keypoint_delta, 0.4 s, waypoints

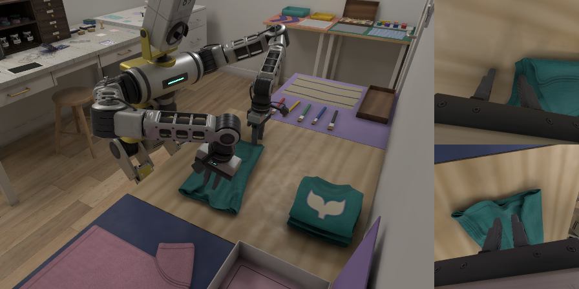R -14 588 680, -20 96 20, -86 -27 43, 18. L 155 645 996, -3 100 -4, -51 -5 -86, 40. Base. Camera 660, 0 56 83, 100 -1 0

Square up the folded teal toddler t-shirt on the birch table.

R502500498512504494488496506 L499500500 B500500500
